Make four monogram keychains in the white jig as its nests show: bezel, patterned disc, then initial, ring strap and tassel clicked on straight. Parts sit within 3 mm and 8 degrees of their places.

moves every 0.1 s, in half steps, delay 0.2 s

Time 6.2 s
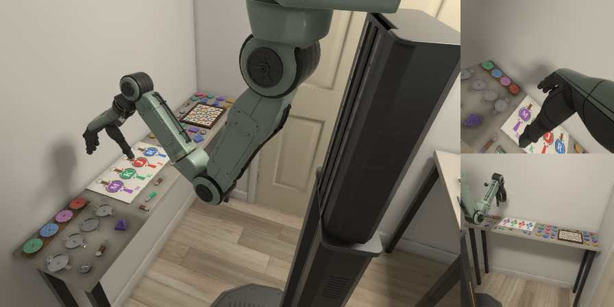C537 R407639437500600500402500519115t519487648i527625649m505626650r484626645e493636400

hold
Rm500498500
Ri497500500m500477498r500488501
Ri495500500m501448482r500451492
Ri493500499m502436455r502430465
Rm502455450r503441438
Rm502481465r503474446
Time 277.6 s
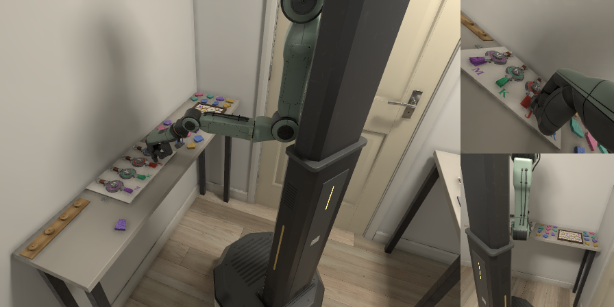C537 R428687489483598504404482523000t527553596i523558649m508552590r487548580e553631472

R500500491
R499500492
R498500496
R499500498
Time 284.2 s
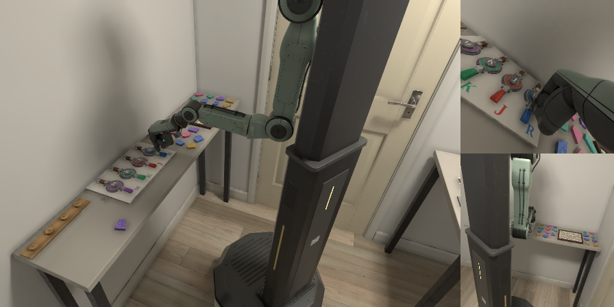C537 R428685505483598506406482530000t527553596i523557649m508552590r487548580e549631473

R505538498i500501500
R505540498i500500501
R507542497
R509542496499500494500i500501500
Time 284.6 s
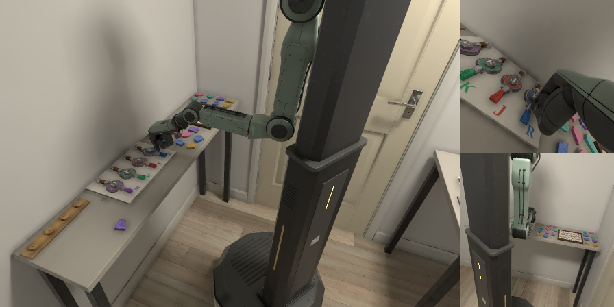C537 R427685506481598506407480530000t527553596i524556648m508552590r487548580e549631473

R507542497i499505502
Ri499504501
hold
hold
Ri499505502
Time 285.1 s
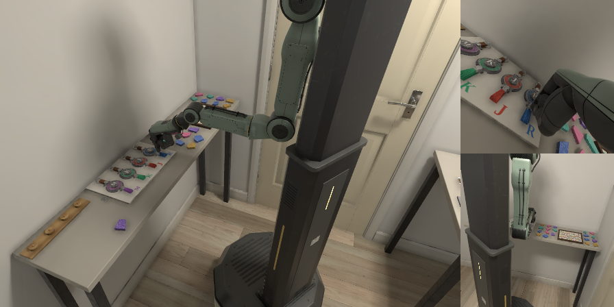C537 R427686505480598506407480530000t527552597i524555648m508552590r487548580e550631473

R505536498
R503526497
R501516497i499506502
R499504498
R499488498
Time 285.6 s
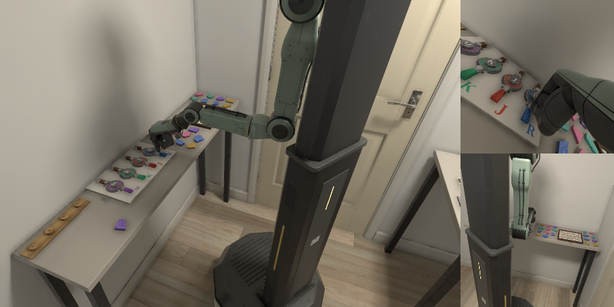C537 R428685505481598506407481530000t527552597i523556649m508552590r487548580e550631473

R500470500
R510452493499500498500i500499500
R527440482498500496500i501497499
R544438470499500494500
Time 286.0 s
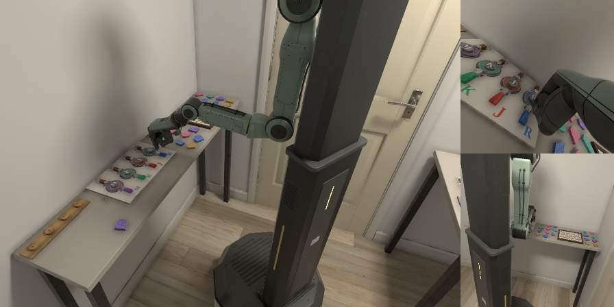C537 R428681505483598505406483530000t527553596i522561650m508552590r487548580e549632473

R557444460498500490500i500498499
R565448454495500489500i500499500
R567450453495500489500i500499500
R567450453495500489500
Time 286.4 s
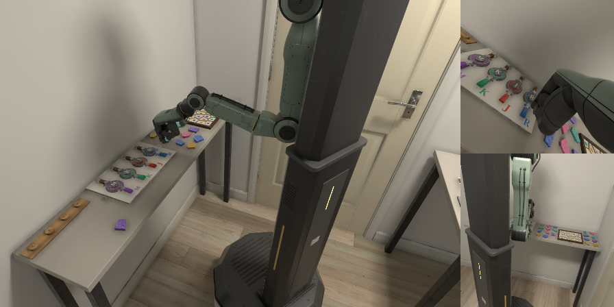C537 R438668498488599504406488531000t528553596i523558649m508552590r487548580e556631471

R568450455497500488500
R562454457498500490500
R551462462496500491500
R540472472
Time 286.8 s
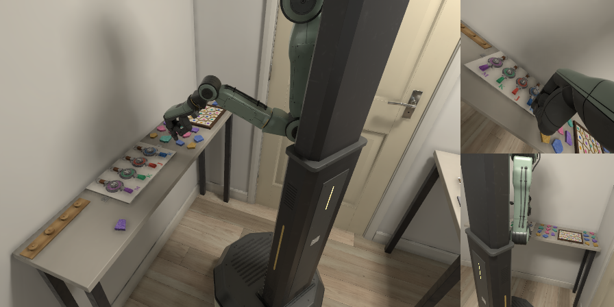C537 R453657488495600502405495531000t527553596i523558649m508552590r487548580e565630470

R529480481498500495500
R517490488
R505496496
hold
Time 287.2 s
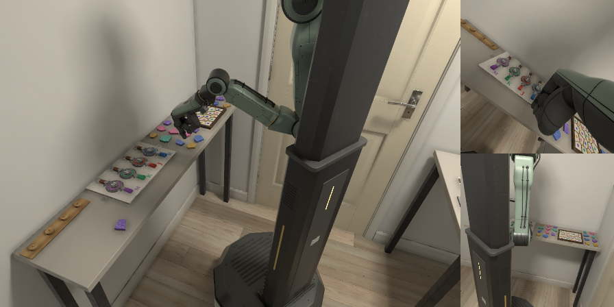C537 R461651482499600501405499531000t527553596i523558649m508552590r487548580e570629471

R498500501499498498500
hold
R500500500
Rt500500503i499504501m500500501
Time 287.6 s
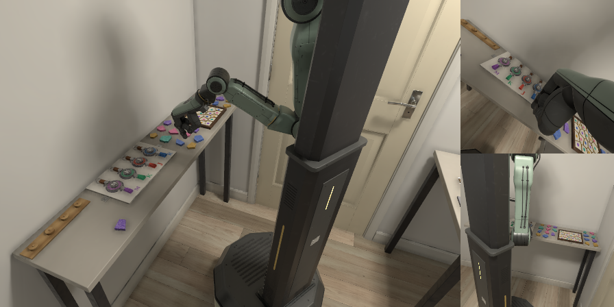C537 R462651482500600500405500531000t527553596i523558649m508552590r487548580e570629471

Rt499498520i498520504m500501513r500499506
Rt496479545i497542505m498511537r499501528
Rt493446548i502555501m497545554r497533558
Rt494441529i505544498m498569543r497566557
Rt496456506i506530495m500559520r499565533
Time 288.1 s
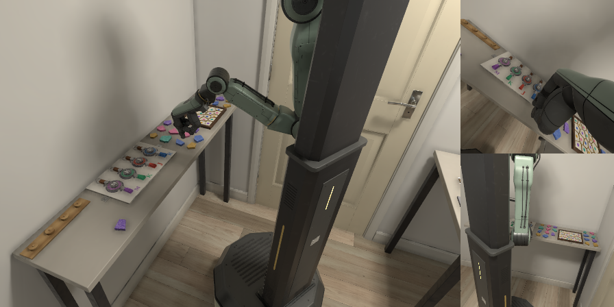C537 R462651482500600500405500530000t526550619i521575653m507553607r486546590e570629471

Rt499481498m501528502r500544507
Rt499492498m500510499r500521498
Rr500511498
hold
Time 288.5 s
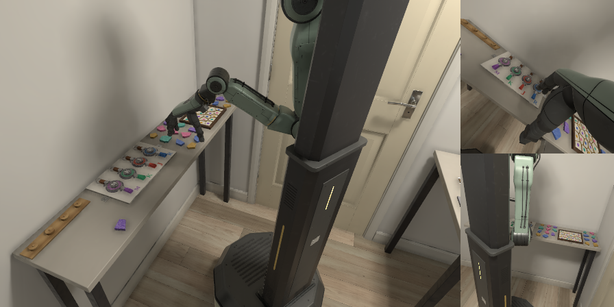C537 R462651482500600500405500530113t520490648i527622650m505622650r484615647e570629471

hold
hold
hold
hold
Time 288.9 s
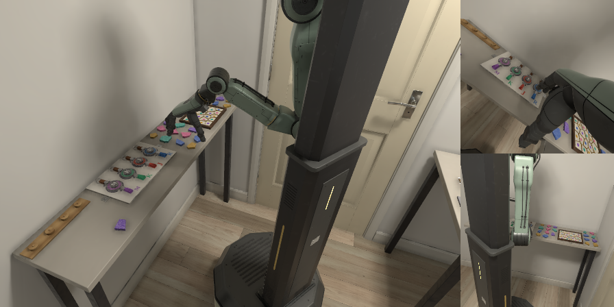C537 R462651482500600500405500530115t519487647i527624650m505626650r484626645e570629471

hold
hold
hold
hold
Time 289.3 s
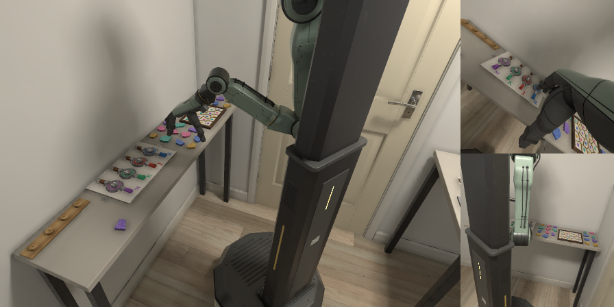C537 R462651482500600500405500530115t519486647i527624650m505626650r484626645e570629471

hold
hold
hold
hold
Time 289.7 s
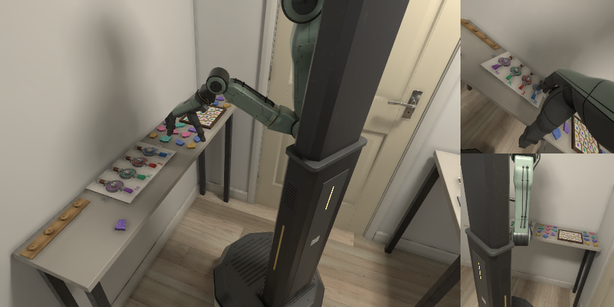C537 R462651482500600500405500530115t519486647i527624650m505626650r484626645e570629471

done
